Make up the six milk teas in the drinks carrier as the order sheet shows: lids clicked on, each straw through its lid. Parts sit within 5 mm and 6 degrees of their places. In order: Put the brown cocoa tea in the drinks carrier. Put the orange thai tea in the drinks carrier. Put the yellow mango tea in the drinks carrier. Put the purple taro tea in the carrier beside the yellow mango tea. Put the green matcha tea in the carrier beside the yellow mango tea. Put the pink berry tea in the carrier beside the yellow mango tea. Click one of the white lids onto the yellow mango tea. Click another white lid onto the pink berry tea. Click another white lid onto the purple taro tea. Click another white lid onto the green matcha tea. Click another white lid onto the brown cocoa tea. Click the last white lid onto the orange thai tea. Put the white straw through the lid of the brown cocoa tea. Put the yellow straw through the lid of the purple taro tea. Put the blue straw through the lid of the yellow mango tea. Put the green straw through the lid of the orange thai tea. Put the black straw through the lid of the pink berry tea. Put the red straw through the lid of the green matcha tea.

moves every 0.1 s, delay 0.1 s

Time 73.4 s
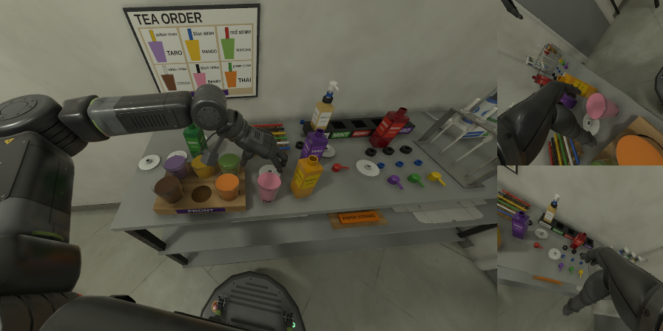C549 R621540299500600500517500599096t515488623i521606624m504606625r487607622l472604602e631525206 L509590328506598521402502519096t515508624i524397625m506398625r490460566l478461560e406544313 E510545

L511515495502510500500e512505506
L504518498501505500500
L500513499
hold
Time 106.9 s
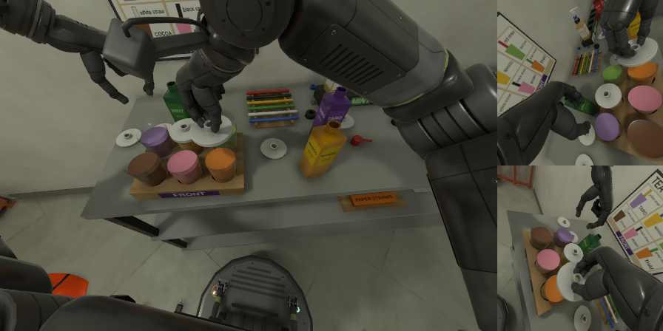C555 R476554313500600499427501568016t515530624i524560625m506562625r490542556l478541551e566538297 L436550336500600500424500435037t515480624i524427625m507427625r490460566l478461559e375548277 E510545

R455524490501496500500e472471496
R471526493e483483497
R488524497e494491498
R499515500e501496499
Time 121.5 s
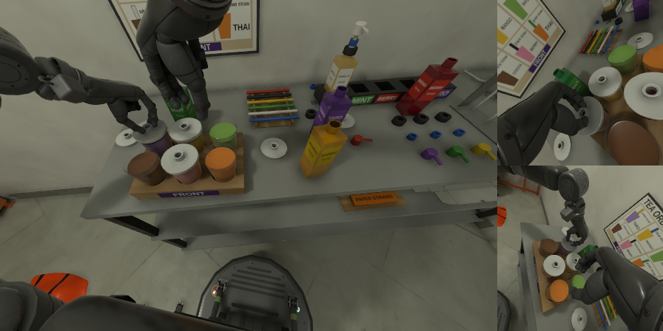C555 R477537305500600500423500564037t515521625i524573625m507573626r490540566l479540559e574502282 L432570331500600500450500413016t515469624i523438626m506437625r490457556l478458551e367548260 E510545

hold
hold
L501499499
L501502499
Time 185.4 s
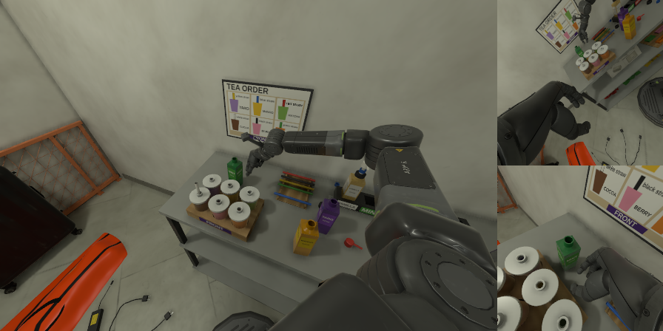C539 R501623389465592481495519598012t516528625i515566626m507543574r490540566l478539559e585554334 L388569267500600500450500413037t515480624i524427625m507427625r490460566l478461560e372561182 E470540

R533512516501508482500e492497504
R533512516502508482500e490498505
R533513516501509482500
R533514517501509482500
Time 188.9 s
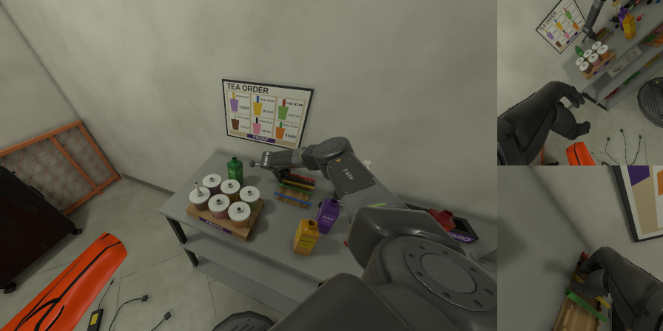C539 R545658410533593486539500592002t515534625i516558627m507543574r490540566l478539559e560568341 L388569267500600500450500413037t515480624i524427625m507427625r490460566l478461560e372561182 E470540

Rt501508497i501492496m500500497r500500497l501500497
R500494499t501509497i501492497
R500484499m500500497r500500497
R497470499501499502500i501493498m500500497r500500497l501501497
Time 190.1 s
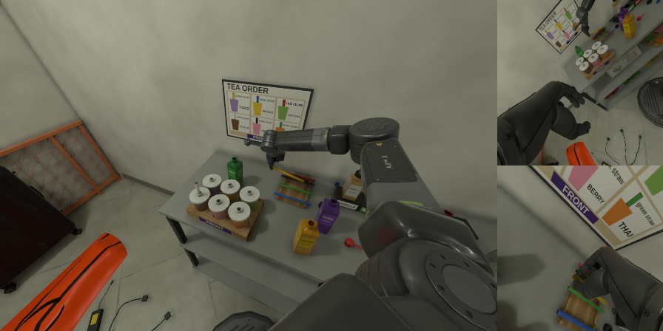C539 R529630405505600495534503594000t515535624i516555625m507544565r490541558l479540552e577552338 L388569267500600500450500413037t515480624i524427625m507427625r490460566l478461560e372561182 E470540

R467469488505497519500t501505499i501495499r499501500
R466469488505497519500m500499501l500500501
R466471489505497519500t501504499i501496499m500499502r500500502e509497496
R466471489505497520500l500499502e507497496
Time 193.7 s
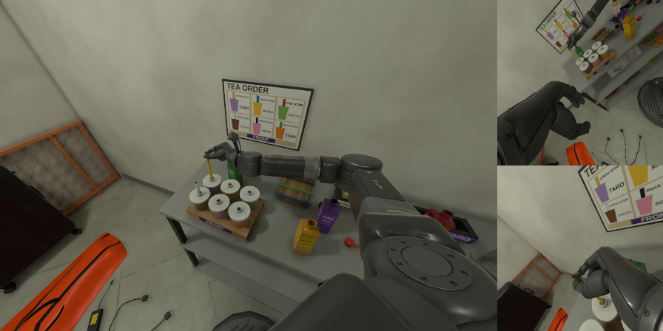C539 R459598385407535511512501599000t515535624i516556626m507544568r490542560l479540554e576578334 L388569267500600500450501413037t515480624i524427625m507427625r490460566l478461560e372561182 E470540

R502534500e496532487
R501532500e495529488
R501525500e496522490
R501516500e497516492
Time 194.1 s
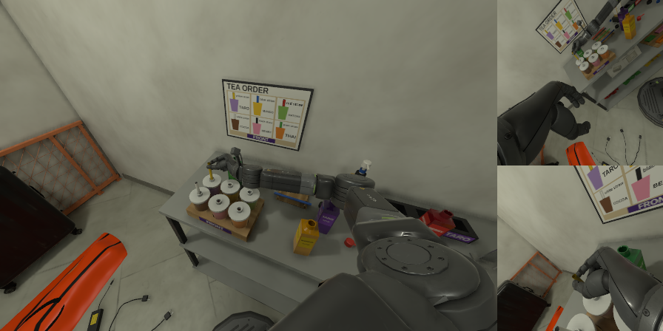C539 R460613385407534510512502599000t515535624i516556626m507544568r490542560l479540554e575591329 L388569267500600500450500413037t515480624i524427625m507427625r490460566l478461560e372561182 E470540

R501510500e497512493
R500508499e497510494
hold
R501501500
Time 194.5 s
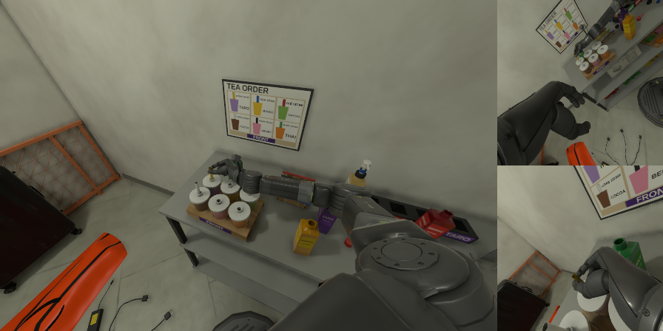C539 R460619385407534510512502599000t515535624i516556626m507544568r490542560l479540554e573596326 L388569267500600501450501413037t515480624i524427625m507427625r490460566l478461560e372561182 E470540

hold
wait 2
Rt501504499i501496499
Rt500501500i500499500
Rt500499500i500501500
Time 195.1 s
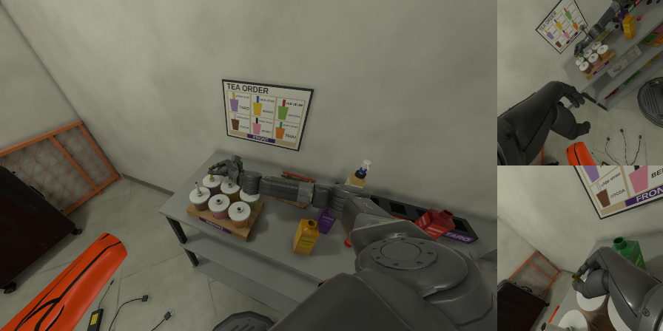C539 R460619385407534510512502599000t515535624i516556626m507544568r490542560l479540554e573597326 L388569267500600500450500413037t515480624i524427625m507427625r490460566l478461560e372561182 E470540

Rt500499500i500501500
Rt500498500i500502500
Rt500498500i500502500
Rt500495500i499507500m500500501r500500501l500500501
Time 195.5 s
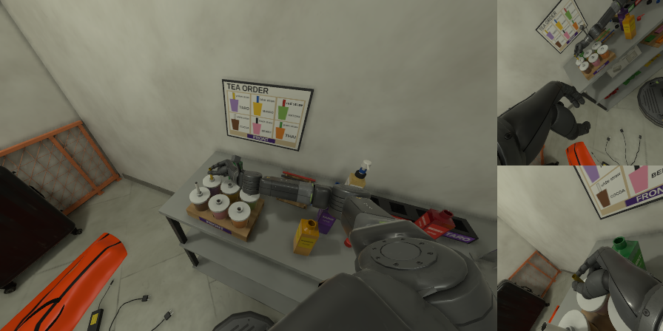C539 R460619385407534510512502599003t515533625i516558626m507544568r490542560l479540554e573597326 L388569267500600500450500413037t515480624i524427625m507427625r490460566l478461560e372561182 E470540

R501498500t500494500i499508500m500500502r500500502l500500502
R501489500t500497500l500500503
R501478500m499500502r500500502l500500502
R504470500500501498500i500501499m499500502r500500502l500500502
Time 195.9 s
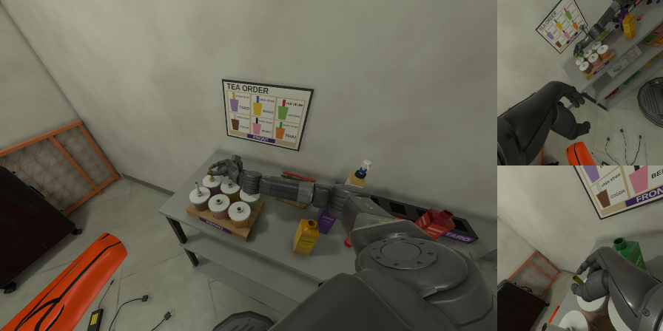C539 R460619385407534510512502599011t515528625i515564626m507544569r490542561l478540556e574596326 L388569267500600500450500413037t515480624i524427625m507427625r490460566l478461560e372561182 E470540

R509470499499501494500m500500502r500500502
R519479499497501489500m500500502r500500502
R527493500496502485500m500500502
R531504500495502482500m500500502r500499501l501499501e516468506
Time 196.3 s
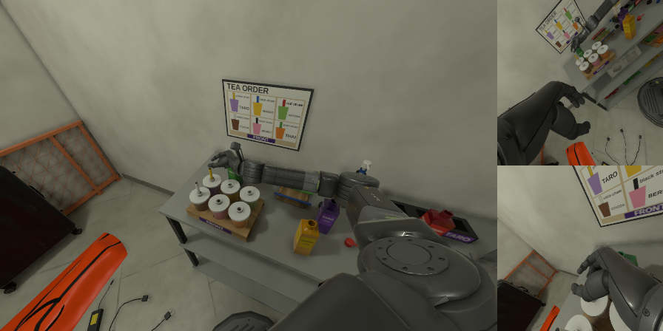C539 R464608385410541511513503599012t515528625i515566625m506544572r490542564l478540558e578586330 L388569267500600500450501413037t515480624i524427625m507427625r490460566l478461560e372561182 E470540

R532509500495502480500r500499501
R532510500495502480500
R531512500494502480500r500499501
R531512500494503481500
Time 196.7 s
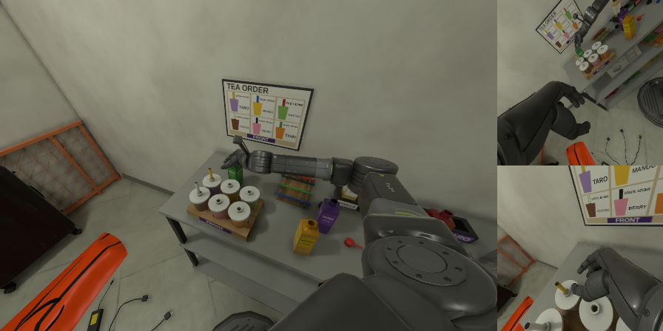C539 R475611386422562511517505598012t515528625i515566625m506544574r490541565l479539559e583575332 L388569267500600500450500413037t515480624i524427625m507427625r490460566l478461560e372561182 E470540

R531512500495503481500
R531513500495502480500
R531513501495502480500
R531514501495503480500
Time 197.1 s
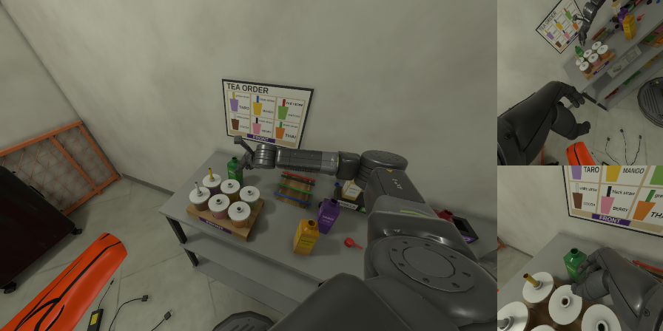C539 R490617386445583507523507597012t515528625i515566625m506544574r490540566l479539559e586571332 L388569267500600500450500413037t515480624i524427625m507427625r490460566l478461560e372561182 E470540

R531514501495503480500
R530514501495503481500
R530515501495503480500e495495504
R530515501495503480500e493494505
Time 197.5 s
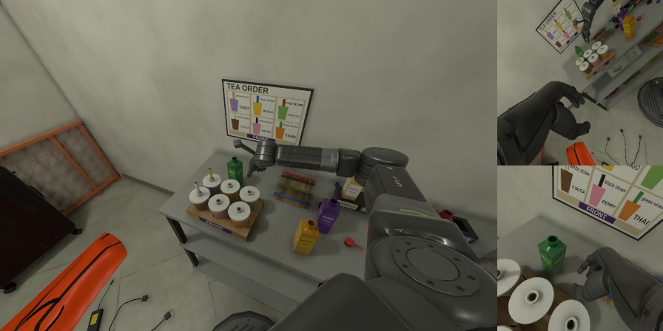C539 R504624386470595503529506596012t515528625i515566625m506544574r490540566l479539559e585569332 L388569267500600500450500413037t515480624i524427625m507427625r490460566l478461560e372561182 E470540

R530515501495502480500e493498504
R530516501494502481500e493502503
R531517501494503480500e491503504
R531517501495503480500e490503504
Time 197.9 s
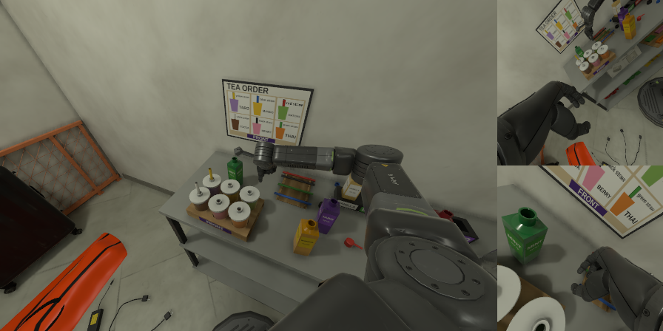C539 R515630386494600497533505594012t515528625i515566625m506544574r490540566l479539559e582568334 L388569267500600501450500413037t515480624i524427625m507427625r490460566l478461560e372561182 E470540

R530519501496503481500e490503504
R528526501496502482500e487508504
R526533501496502483500
R517533501497501489500
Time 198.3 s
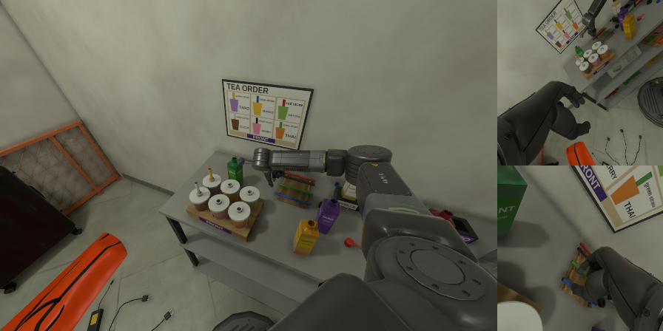C539 R530639386524597489538501592012t515528625i515566625m506544574r490540566l479539559e578570335 L388569267500600500450500413037t515480624i524427625m507427625r490460566l478461560e372561182 E470540

R508528500499501495500
R502515500
R500505499500500500500
hold
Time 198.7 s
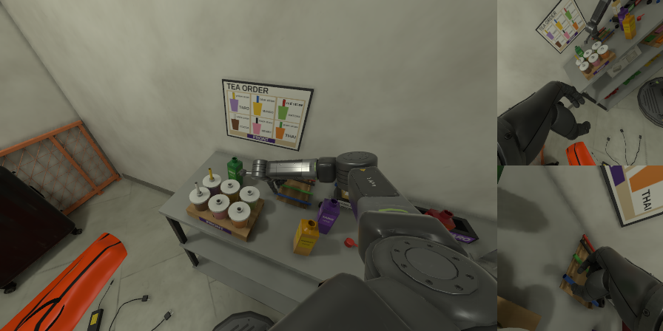C539 R535651387533593486539500592012t515528625i515566625m506544574r490540566l479539559e574575336 L388569267500600500450500413037t515480624i524427625m507427625r490460566l478461560e372561182 E470540

hold
hold
Re499495502
Re498488504
Re495483506
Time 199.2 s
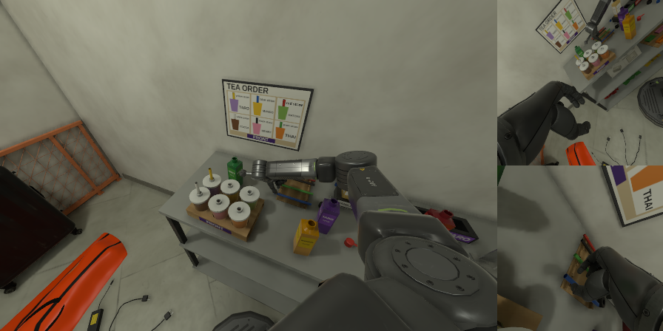C539 R535651386533593486539500592012t515528625i515566625m506544574r490540566l479539559e574574336 L388569267500600500450500413037t515480624i524427625m507427625r490460566l478461560e372561182 E470540

Re494482506
Re493482506
Re492482506
Re491482506
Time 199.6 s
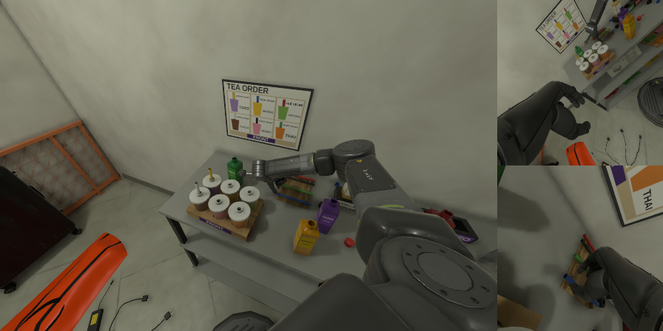C539 R535651386533593486539500592012t515528625i515566625m506544574r490540566l479539559e572568338 L388569267500600500450500413037t515480624i524427625m507427625r490460566l478461560e372561182 E470540

Re491484505
hold
hold
hold
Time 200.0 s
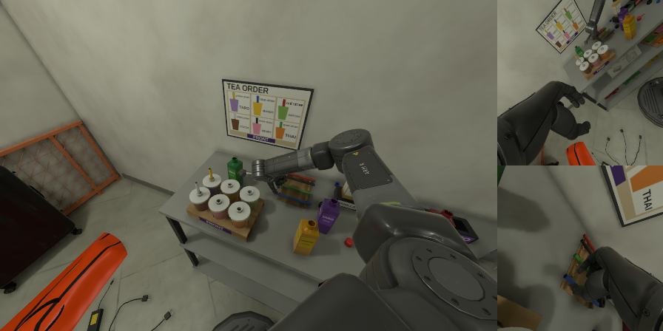C539 R535651387533593486539500592012t515528625i515566625m506544574r490540566l479539559e569562340 L388569267500600500450500413037t515480624i524427625m507427625r490460566l478461560e372561182 E470540

R501504500
R501508500
R501511499
R500511499
R500511499
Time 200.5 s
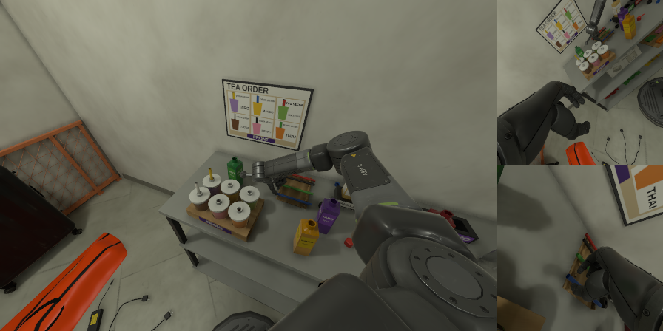C539 R535653387533593486539500592012t515528625i515566625m506544574r490540566l479539559e568563340 L388569267500600500450500413037t515480624i524427625m507427625r490460566l478461560e372561182 E470540

R500509500
R501505500
hold
hold
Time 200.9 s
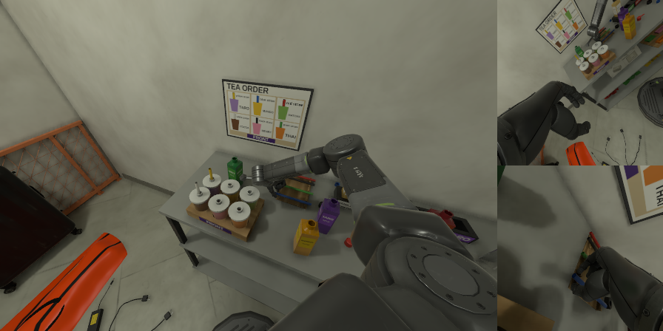C539 R535657386533593486539500592012t515528625i515566625m506544574r490540566l479539559e566566340 L388569267500600500450500413037t515480624i524427625m507427625r490460566l478461560e372561182 E470540

hold
Rt500505500i500496500
hold
Rt500505500i500496500
Rt500505500i500496500
Rt500505500i500496500
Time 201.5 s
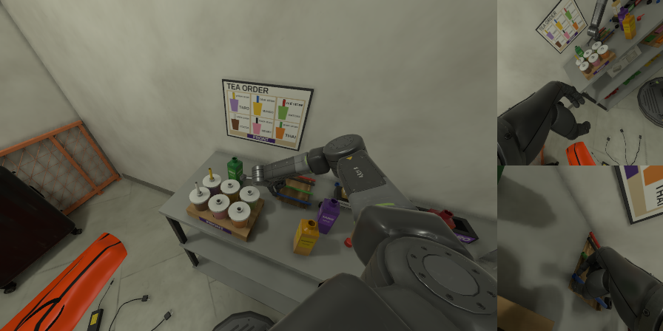C539 R535657387533593486539500592006t515533625i515563625m506544574r490540566l479539559e567566340 L388569267500600500450500413037t515480624i524427625m507427625r490460566l478461560e372561182 E470540

Rt500505500i501496500
Rt500501500i500499500
Rt500505498i501495498m500500499r500500499
Rt500507497i501493497m500500497r500500497l500500497
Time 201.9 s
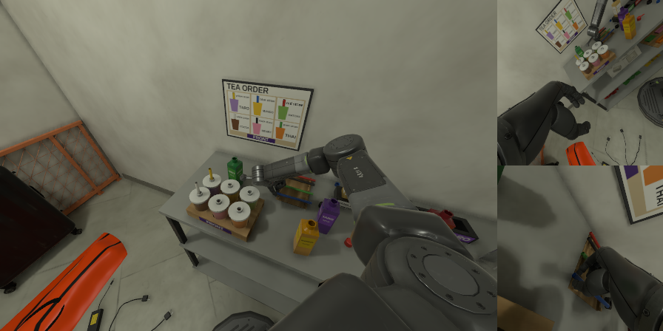C539 R535657387533593486539500592001t515536625i516560626m506544574r490540566l479539559e567566340 L388569267500600500450500413037t515480624i524427625m507427625r490460566l478461560e372561182 E470540

Ri501494498
R501494499t501508498i501494499m500500497r500500497l501500497
R501485499t501507498m500500497r500500497l501501498
R498471499500499502500m500500497r500500497l501501498e511483499
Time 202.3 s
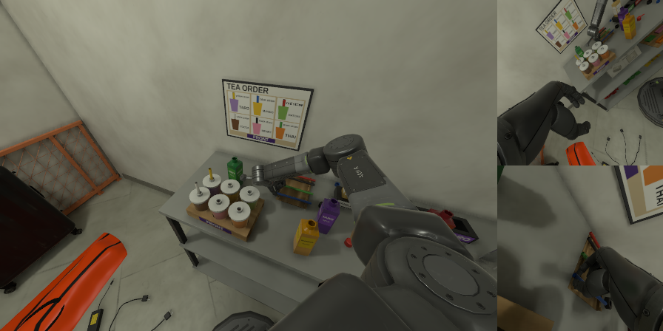C539 R535657386533593486539500592000t515537624i516559625m507544571r490540563l479539556e567565340 L388569267500600500450500413037t515480624i524427625m507427625r490460566l478461560e372561182 E470540

R495459498500498506500e518476497
R490454497500496510500i501493498m500500497r500501497l500500498
R486458496500495514500
R483463496500493517500
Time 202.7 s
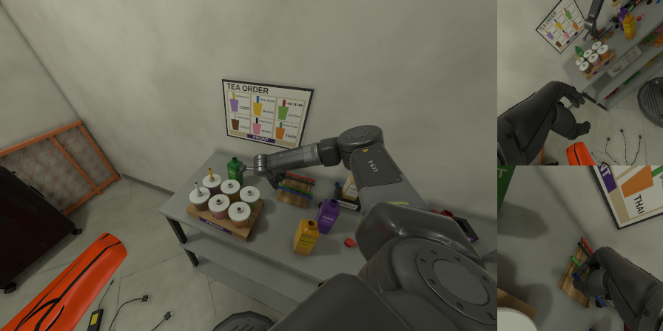C539 R533643386527596487537503593000t515538624i516559625m507544568r490540560l479540554e574557339 L388569267500600500450500413037t515480624i524427625m507427625r490460566l478461560e372561182 E470540

R482466496500493519500m500500498r500501499l500501499
R482469496500493519500
R481470496500493519500
R481470496500492518500r499501499
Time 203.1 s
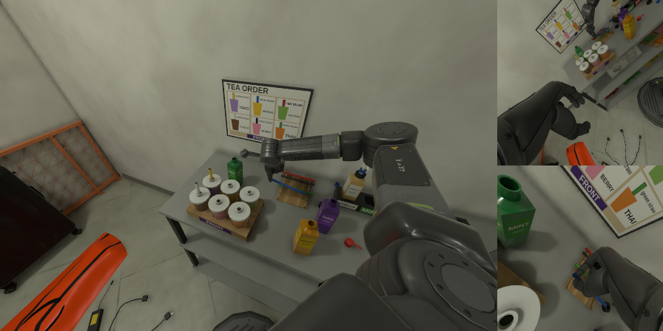C539 R524629385503599488526510596000t515538624i516558625m507544565r490541558l478541552e585553334 L388569267500600500450500413037t515480624i524427625m507427625r490460566l478461560e372561182 E470540

R481470496500492518500
R482471496500493519500e517495489
R482471497500493519500
R482471497500493519500
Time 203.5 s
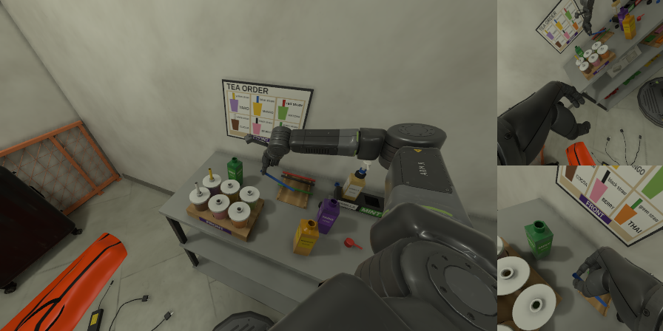C539 R515617383479597488512515598000t515538624i516558625m507544565r490542557l478541552e593551329 L388570267500600500450500413037t515480624i524427625m507427625r490460566l478461560e372561182 E470540

R482473497500493518500
R481473497500492519500
R481474496500492519500
R481474496500493519500
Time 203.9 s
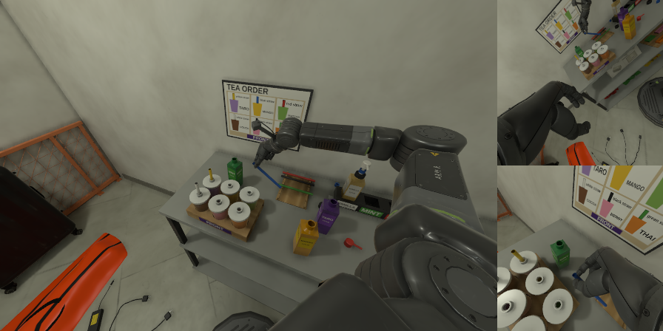C539 R507606382456588484497516599000t515538624i516558625m507544565r490542557l478541552e597551326 L388570267500600500450500413037t515480624i524427625m507427625r490460566l478461560e372561182 E470540

R482474497500493518500
R481475497500493518500
R481476497500492519500
R480477496499492519500
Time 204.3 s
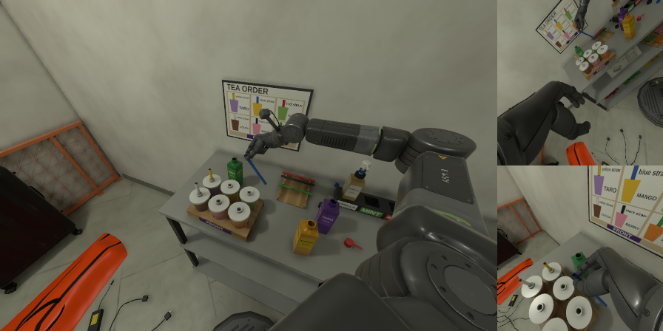C539 R499596380439577479485514598000t515538624i516558625m507544565r490542557l478541552e600552324 L388570267500600500450500413037t515480624i524427625m507427625r490460566l478461560e372561182 E470540

R480478496500493519500t502505499
R480479496500493519500
R480481496500493519500
R481487497500493518500
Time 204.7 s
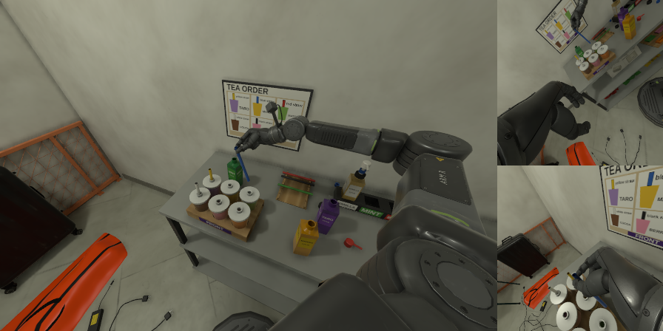C539 R489585378422556471470508595000t516538624i516558625m507544565r490542557l478541552e599554325 L388570267500600500450500413037t515480624i524427625m507427625r490460566l478461560e372561182 E470540

R483497497500494516500
R488508497500496511500
R493517498500498506500
R498517499500499503500
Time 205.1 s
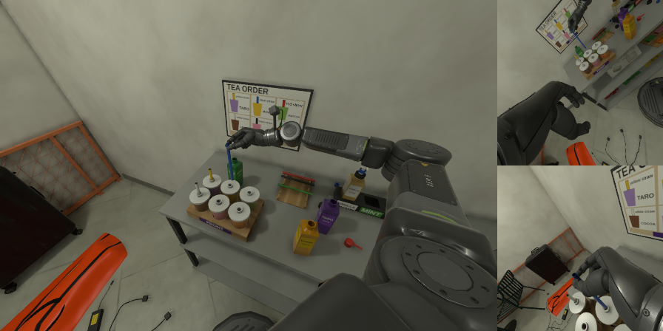C539 R482583377415538464462501592000t516538624i516558625m507544565r490542557l478541552e596561326 L388570267500600500450500413037t515480624i524427625m507427625r490460566l478461560e372561182 E470540

R500510499
R500502499
hold
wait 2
R499501501
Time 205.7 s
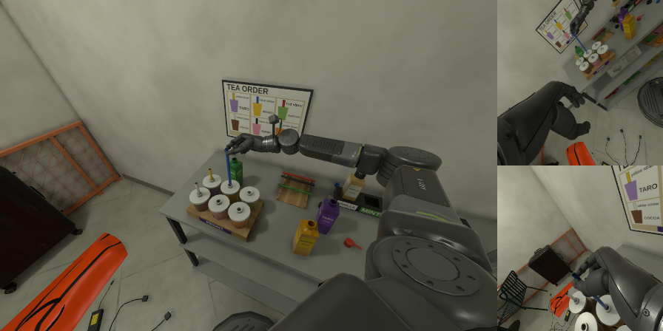C539 R482588377414536463461500592000t516538624i516558625m507544565r490542557l478541552e595565326 L388570267500600500450500413037t515480624i524427625m507427625r490460566l478461560e372561182 E470540

R498503502
R498505502
R500506501
R501506500
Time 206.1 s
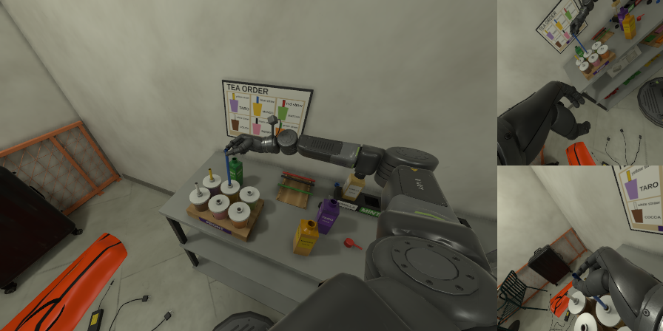C539 R481589378414536463461500592000t516538624i516558625m507544565r490542557l478541552e595566327 L388570267500600500450500413037t515480624i524427625m507427625r490460566l478461560e372561182 E470540

R500505499
R500502499e500498501
hold
hold
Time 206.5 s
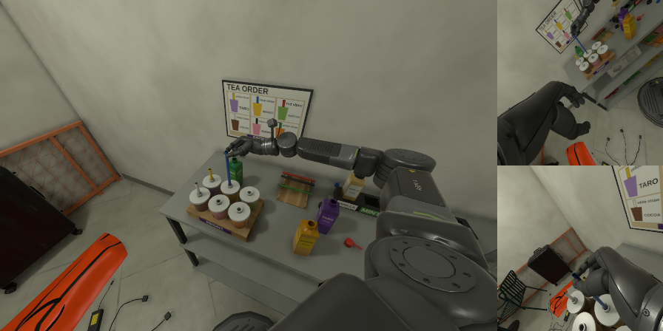C539 R481591378414536463461500592000t516538624i516558625m507544565r490542557l478541552e594566327 L388570267500600500450500413037t515480624i524427625m507427625r490460566l478461560e372561182 E470540

hold
hold
R501508499
R501517499
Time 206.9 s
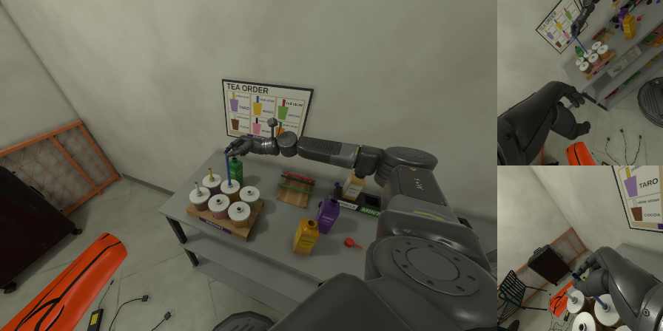C539 R481590377414536463461500592000t516538624i516558625m507544565r490542557l478541552e595565327 L388569267500600501450501413037t515480624i524427625m507427625r490460566l478461560e372561182 E470540

R501525498501500500500e498523496
R501528498
R501532497501500501500
R501532498e496530492
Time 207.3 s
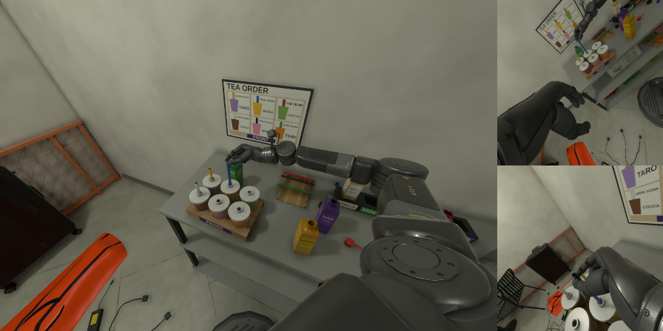C539 R481600377414536464461499592000t516538624i516558625m507544565r490542557l478541552e594573326 L388569267500600500450500413037t515480624i524427625m507427625r490460566l478461560e372561182 E470540

R501534498
R501532499
R500525500
R500518500e495518494
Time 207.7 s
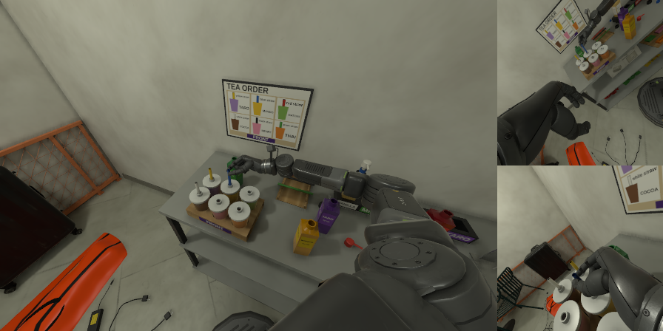C539 R482615376414536464461498592000t516538624i516558625m507544565r490542557l478541552e592584323 L388569267500600500450500413037t515480624i524427625m507427625r490460566l478461560e372561182 E470540

R500511500
R500508499
hold
R500501500
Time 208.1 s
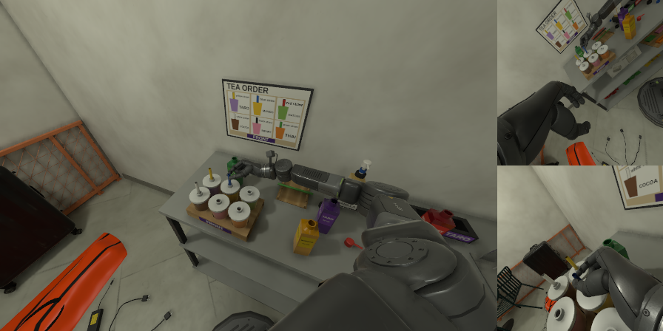C539 R481619376414536464461498592000t516538624i516558625m507544565r490542557l478541552e590589321 L388569267500600500450500413037t515480624i524427625m507427625r490460566l478461560e372561182 E470540

hold
hold
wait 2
Rt500504499i500495498
Rt500501500i500498500
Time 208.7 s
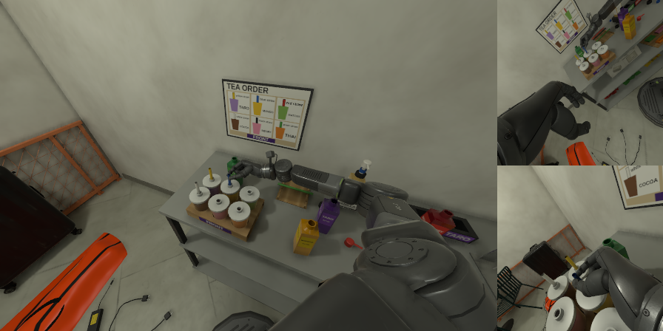C539 R481619376414536464461498592000t516538624i516558625m507544565r490542557l478541552e590590321 L388569267500600500450500413037t515480624i524427625m507427625r490460566l478461560e372561182 E470540

Rt500499500i500501500
Rt500499500i500501500
Rt500498500i500502500
Rt500498500i500502500
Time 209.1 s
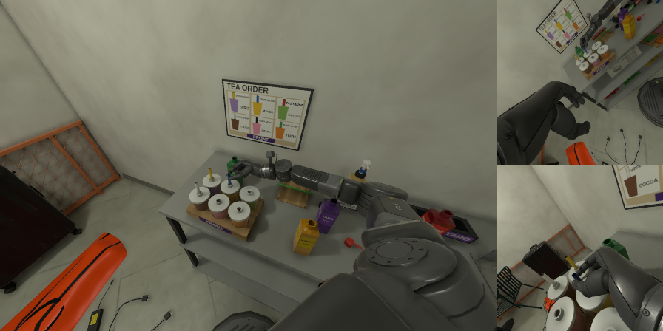C539 R481619376414536464461498592001t516536625i516559626m507544565r490542557l478541552e590590321 L388569267500600500450500413037t515480624i524427625m507427625r490460566l478461560e372561182 E470540

Rt501494500i500505500m500500502r500500501l500500501
R501497500t500493500i499505500m500501504r500500502l500500503
R501489500m500500504r500498506l500500503
R501479500m500500504r500499505l501498505
